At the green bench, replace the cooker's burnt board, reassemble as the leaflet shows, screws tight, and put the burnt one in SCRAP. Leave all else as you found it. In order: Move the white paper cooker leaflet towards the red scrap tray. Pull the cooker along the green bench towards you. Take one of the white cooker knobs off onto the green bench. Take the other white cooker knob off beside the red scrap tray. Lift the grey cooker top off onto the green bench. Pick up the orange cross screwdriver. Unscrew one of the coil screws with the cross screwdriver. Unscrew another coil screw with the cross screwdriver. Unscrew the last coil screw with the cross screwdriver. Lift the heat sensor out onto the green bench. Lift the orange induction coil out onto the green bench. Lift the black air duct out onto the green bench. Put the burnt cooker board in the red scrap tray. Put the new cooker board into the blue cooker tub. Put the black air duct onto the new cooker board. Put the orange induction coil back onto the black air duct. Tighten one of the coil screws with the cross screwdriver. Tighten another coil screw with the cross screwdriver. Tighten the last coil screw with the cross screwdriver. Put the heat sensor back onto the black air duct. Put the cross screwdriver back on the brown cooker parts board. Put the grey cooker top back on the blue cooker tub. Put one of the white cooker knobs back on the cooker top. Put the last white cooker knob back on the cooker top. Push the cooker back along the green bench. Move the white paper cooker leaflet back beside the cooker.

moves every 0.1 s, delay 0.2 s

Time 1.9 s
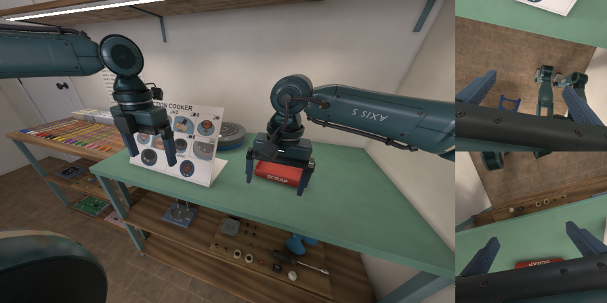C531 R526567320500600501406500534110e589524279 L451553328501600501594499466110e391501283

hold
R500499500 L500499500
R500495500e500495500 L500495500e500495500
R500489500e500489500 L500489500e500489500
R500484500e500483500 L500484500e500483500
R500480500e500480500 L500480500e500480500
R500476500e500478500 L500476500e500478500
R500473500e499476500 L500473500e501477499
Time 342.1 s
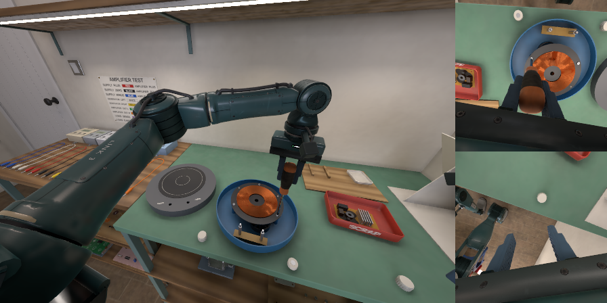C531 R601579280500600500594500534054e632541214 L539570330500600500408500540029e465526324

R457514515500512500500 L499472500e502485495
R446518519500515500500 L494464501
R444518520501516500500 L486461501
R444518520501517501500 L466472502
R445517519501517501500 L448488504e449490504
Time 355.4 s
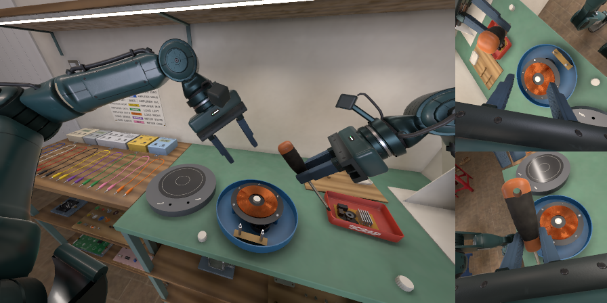C531 R538554316433571524534501594026e619551254 L503549326552585500421548463055e402523310

L452530509489461513500e482508487
L452530508489461513500e486508489
L452530507489461514500e487508490
L452529507490462514500e490509492
L452529506490462514500e491510493
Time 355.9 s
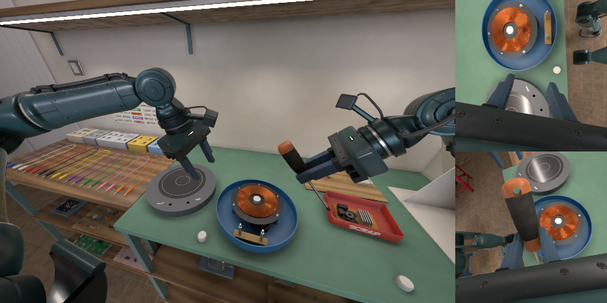C531 R538554316433571524534501594026e619551254 L478565331526596510459520411055e392527303

L452530506489461514500e491509493
L464522504492470511500
L482510502496485506500
L496502500
L500500500500500500500
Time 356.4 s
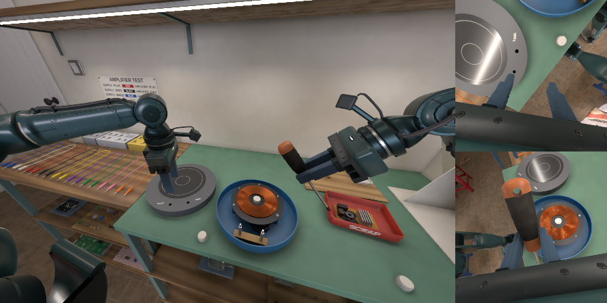C531 R538554316433571524534501594026e619551254 L457579333502600501515501401055e389531300

hold
hold
B500500503
B500499512
B499497525
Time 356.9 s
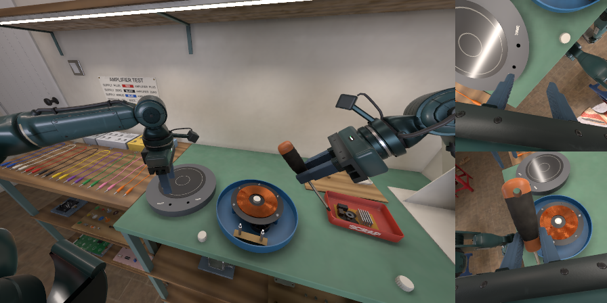C531 R538554316433571524534501594026e619551254 L455579333500600500518500402055e388531300

B499495539
B499493550
B499492560
B499492568
B499491574
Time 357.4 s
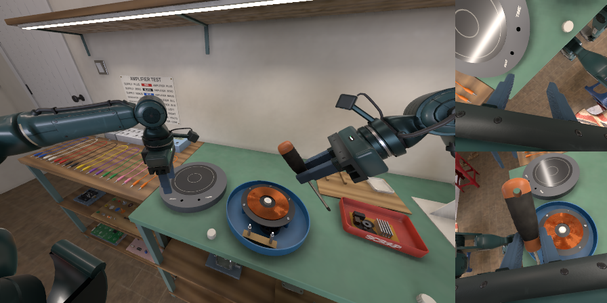C531 R538554316433571523534501594026e619551257 L455579333500600500518500402055e387531297

B499490578
B499490579
B499491578
B499491573
B499492565
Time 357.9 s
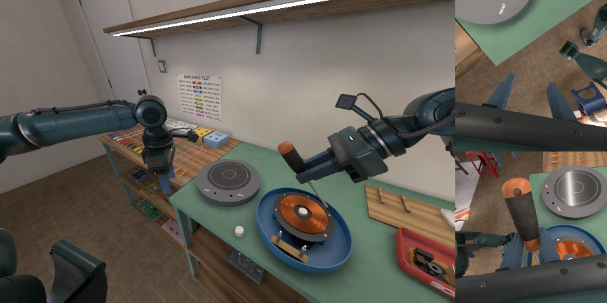C531 R538554316433571523534501594026e619551255 L455579333500600500518500402055e388531300

B499493558
B499495547
L500500500 B499496535
B500497521
B500499509
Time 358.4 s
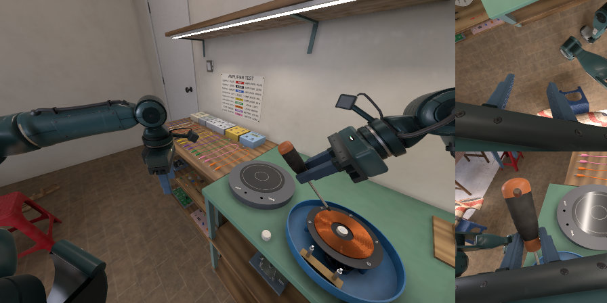C531 R538554316434571523534501594026e619551256 L456579333500600500518500402055e388531298

hold
hold
hold
hold
R526508493497503496500
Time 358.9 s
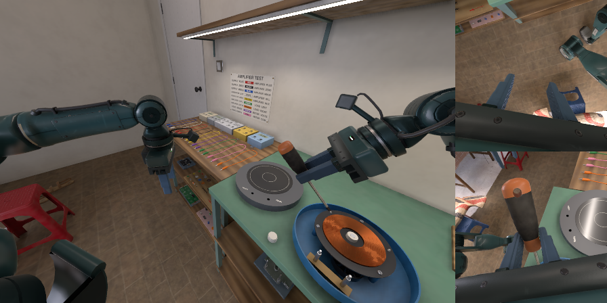C531 R538554316433571524534501594026e619551254 L456579333500600500518500402055e389531300

R553516485495506493500
R567519481494507492500
R567519481493506491500
R564519482493506490500
R566519481493507490500
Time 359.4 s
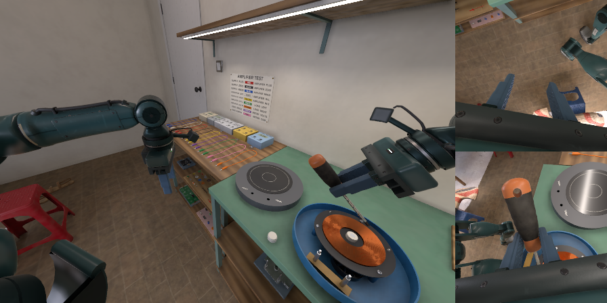C531 R562561310443579523543504590026e627552239 L455579333500600500518500402055e388531300

R566518481493507491500
R565518481493506491500
R566519481493506490500
R566519481494507490500
R566519481494507491500
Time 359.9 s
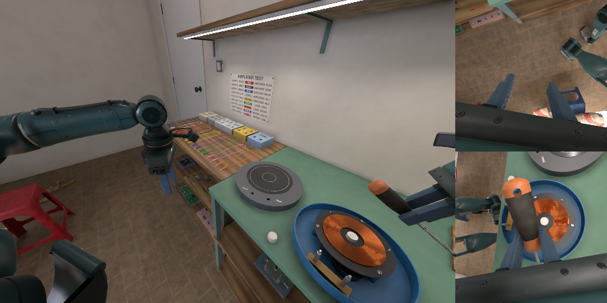C531 R596571301460590519554506584026e632551221 L456579333500600500518500402055e388531300

R565518481493507491500
R565517482493507491500e501494488
R566517482494507490500
R566517481494507490500
R566518481494507491500
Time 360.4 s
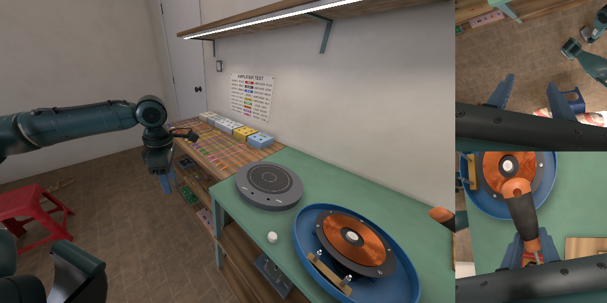C531 R631580291477596513565505576026e632548212 L456579333500600500518500402055e388531300

R565518481494507491500
R565517481493506490500
R565517482493506490500
R562517483494506491500
R541515489496504494500
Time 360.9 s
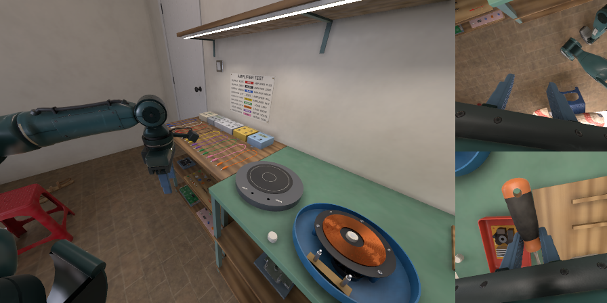C531 R665590281493600503574503567026e632549215 L456579333500600500518500402055e388531300

R517511496499502496500
R504506501
R500502501500500499500
hold
hold
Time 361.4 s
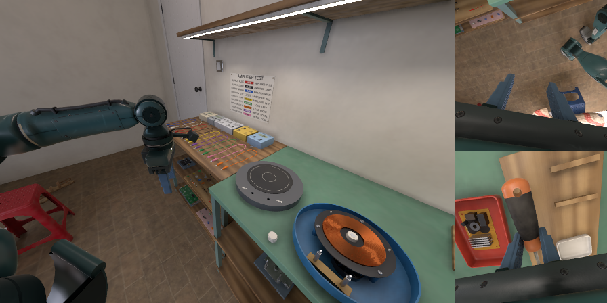C531 R676595278500600501577500563026e632550218 L456579333500600500518500402055e388531300

R500517501
R500535500
R500544500
R500540499
R499525500
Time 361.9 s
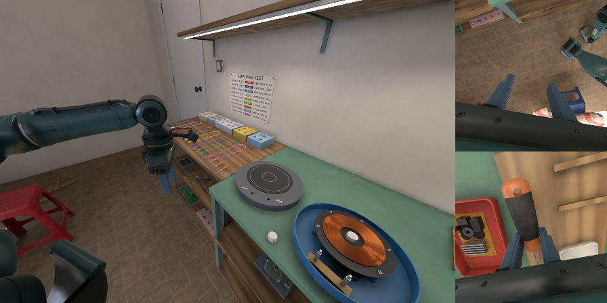C531 R676607278500600500577500563026e632553218 L455579333500600500518500402055e388531300

R500509500
R500500500
hold
hold
R500502500
R500504500
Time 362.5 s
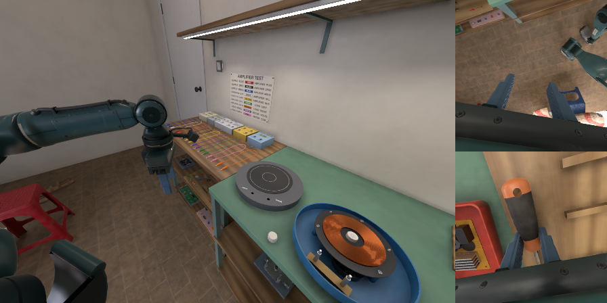C531 R676613278500600500577500564026e632555218 L456579333500600500518500402055e388531300

R500505500
R500505500
R500505500
R500505500
R500505500
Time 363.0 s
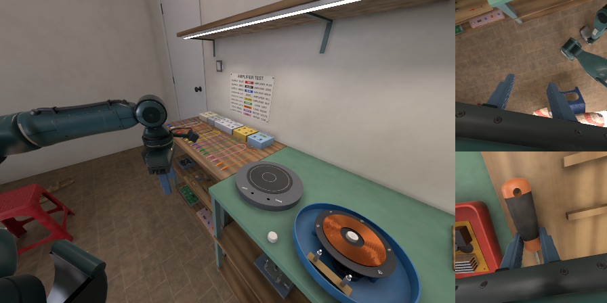C531 R676615278500600500577500563026e631556218 L456579333500600500518500402055e388531300

R500506500
R500505500
R500500500
hold
hold
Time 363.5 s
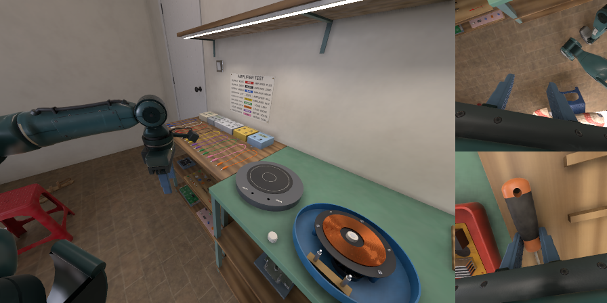C531 R677617278500600500577500563026e632557218 L456579333500600500518500402055e389531300

hold
hold
hold
R500500500500500500522 L522506515500506500525
R500497500 L544513530500512500500
R501480500 L555517537500515500500
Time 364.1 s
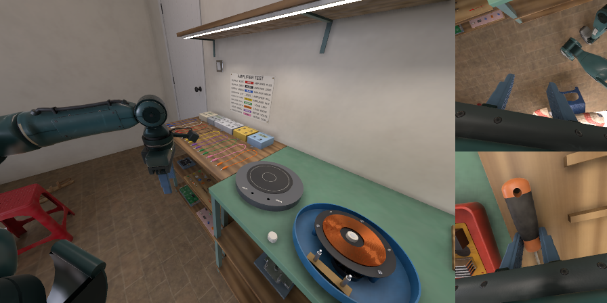C531 R676617278500600500577500563027e631557218 L456579334500600500517500402055e389531300

R500460501500500500539 L555517537500515500500e555492537
R497450502 L554516537500514500500e559496533
R490454508500499500500 L555517537500515500500e560501528
R474471521499496500500 L555517537501515499500e560507523
R457487533499492500500 L555516537501515499500e563510518
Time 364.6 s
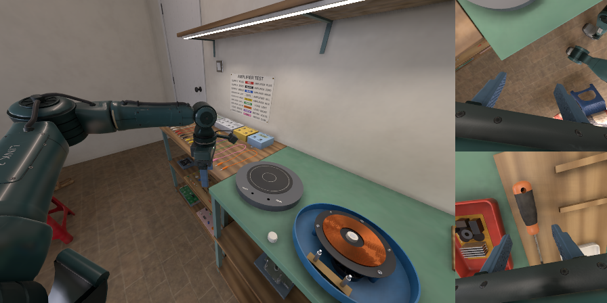C531 R675599279500600501577500564075e632551217 L486588355499600499489499401080e420526322

R447498540500490500500 L556516538501515499500
R446501540500491501500 L553515535500514499500
R446501540500491501500 L533510522501508500500
R445500541500491500500 L513504509501503500500
R446499540500491500500
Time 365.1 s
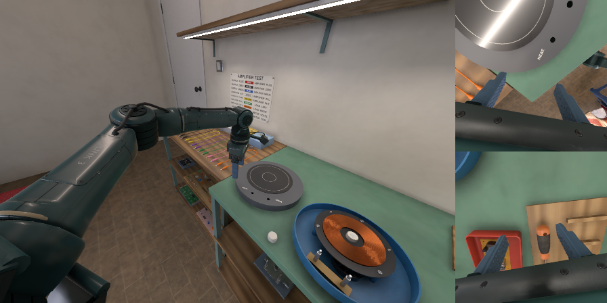C531 R649596298500600500566500575079e630553226 L511595372499600499466499406080e451534328

R446500540500491501500
R447501541500491501500
R446501541501491500500
R446500541501491500500
R446500540500491500500
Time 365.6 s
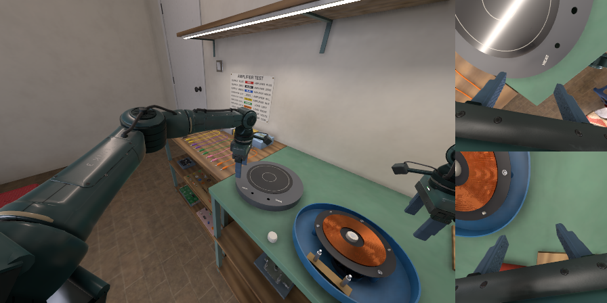C531 R621596319500600500553500585079e624555245 L512595373500600500466500406080e452534328

R447500540500491501500
R447500540500491501500
R447501540500491500500
R450501538501492500500
R467500525501495500500
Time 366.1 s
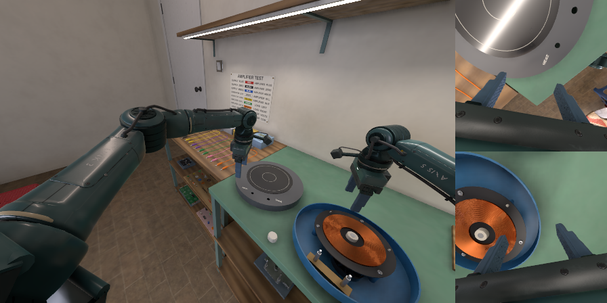C531 R592596340500600499538501592079e608555268 L512595373500600500466500406080e452534328

hold
hold
hold
hold
hold
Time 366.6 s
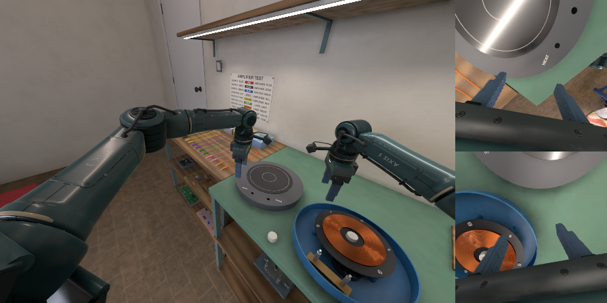C531 R584596346500600500534500594079e601553274 L512595373500600500466500406080e452534328

hold
L500501501
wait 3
B501502499
B504507497
L499500500 B508515493
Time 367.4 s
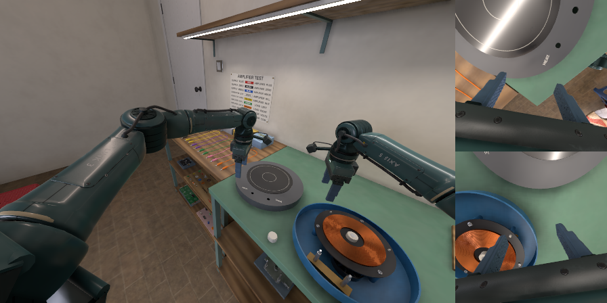C531 R584596346500600500534500594079e601554274 L512596373500600500466500406080e452534328

R499500501 B513522489
B517528486
B519531484
B519533484
B518532484
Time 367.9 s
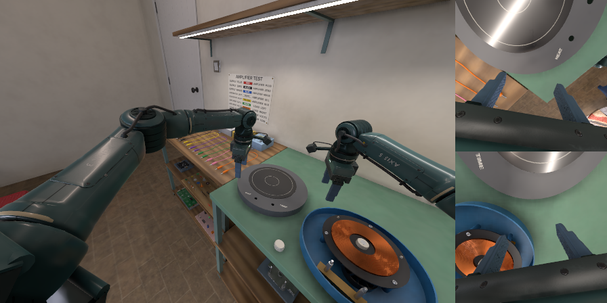C531 R584596346500600500534500594079e601554274 L512596373500600500466500406080e452534328

B517529486
B514524488
B511519491
B506511494
hold
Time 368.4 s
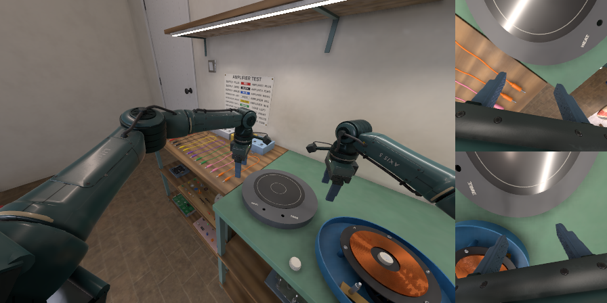C531 R584596346500600500534500594079e601553274 L512596373500600500466500406080e452534328

hold
hold
hold
hold
hold
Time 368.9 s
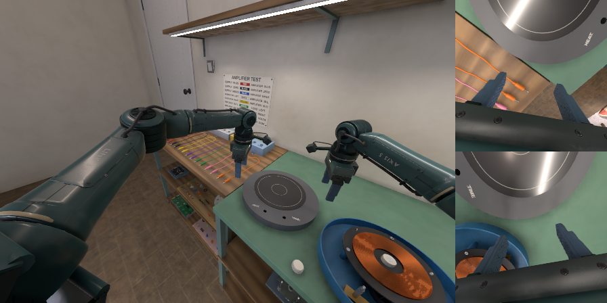C531 R584596346500600500534500594079e601553274 L512596373500600500466500406080e452534328

R502520499 L495526499
R503539499 L491551498
R503545500 L492555499
R502538500 L497540499e501518501
R501531499 L500520499e502508500
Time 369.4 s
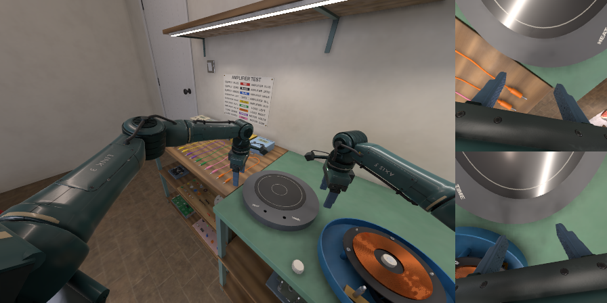C531 R585608346500600499534500594079e601559272 L509611372500600500466500406080e450542328

R500525499 L500508500e501503500
R500514500 Le500500500
R500505500
R500501500
hold
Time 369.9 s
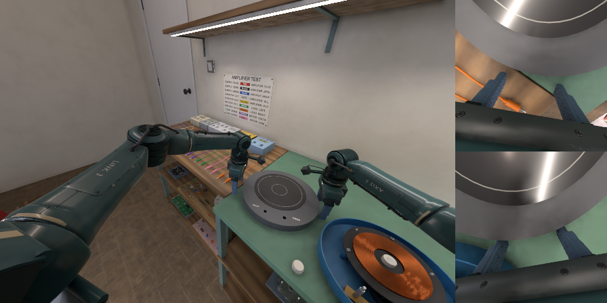C531 R585619346500600500534500594079e600564272 L509617372500600500466500406080e451544329

hold
hold
L501499499
hold
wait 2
R498499500 L501500499
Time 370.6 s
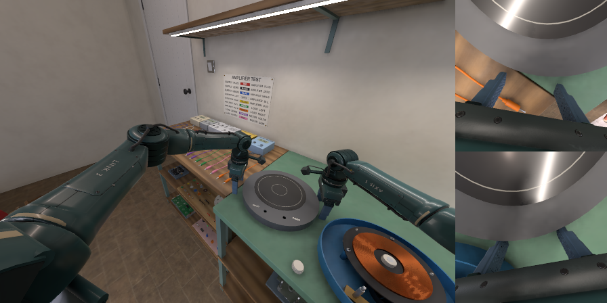C531 R585619346500600500534500594079e600564272 L509617372500600500466500406080e451544329

R496499501 L504500498
R494499502 L506500497
R493500503 L506500498
R493500503 L507500498
R492500503 L507500498
R492500503 L506501497
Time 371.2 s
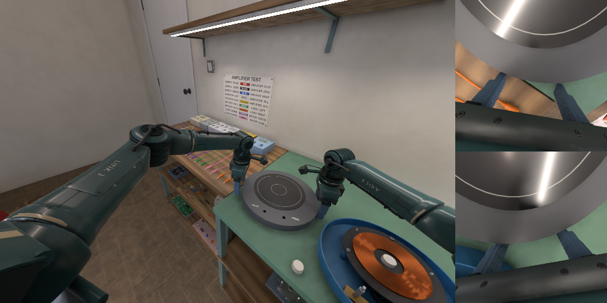C531 R583618347501600500535500594080e599564273 L511617371500600500466500406080e452544329

R489500503 L509501496500501499500
R488500504 L510501496
R488501504501499502500
hold
R489501504 L510501494
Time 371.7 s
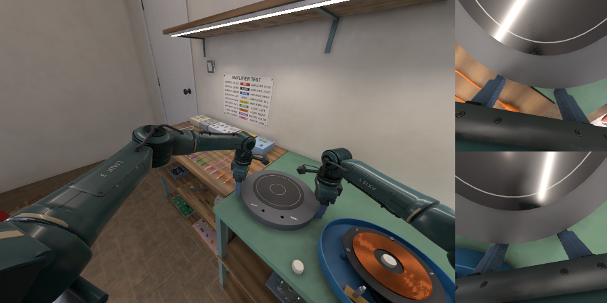C531 R582618347501600499536500593080e598564274 L512617372499600501469501405080e454544329

hold
R488501504
R487501505 L512501494
R486501505 L513501493
hold
R485501505
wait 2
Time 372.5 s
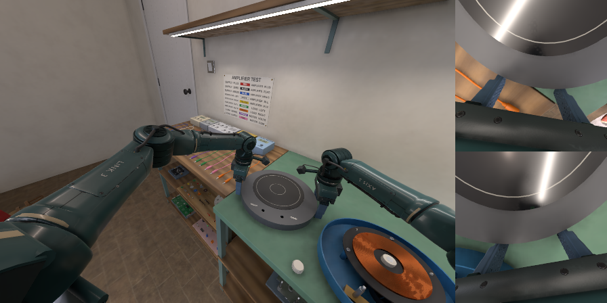C531 R582618347502600499536500593080e598564274 L512617372498600502469501405080e454544329

R485499505 L514500493
R485497505 L514496493498502498500
R485490506501498502500 L514490493
R485482505 L514482493
R485471505 L514472493
R485463505 L515464492
R483459499 L512460486499502496500
R479459488 L508461475
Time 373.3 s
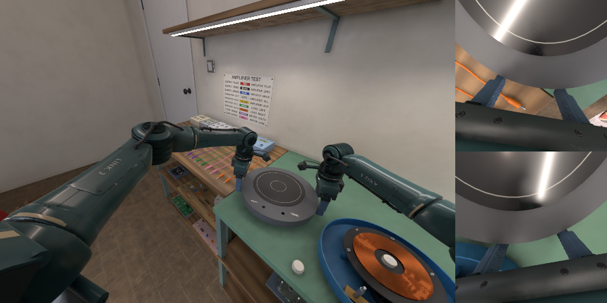C531 R582611347502600498536501593080e598559274 L512609372497600501469500405080e454540328

R475465478 L504467466
R475475475 L503475463
R477485481 L505485469
R482492492 L509492481
hold
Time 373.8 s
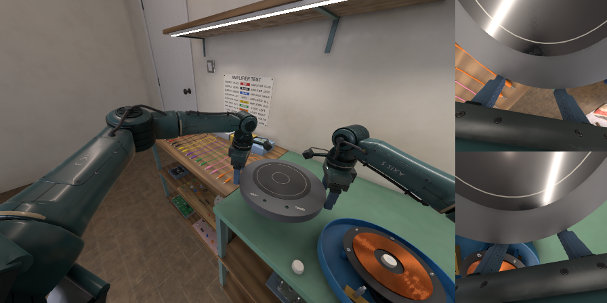C531 R578596337502600499535501594080e606556269 L508595361497600501469500405080e442532327

hold
hold
hold
B499499496
B495495485
L513496492 B490491468
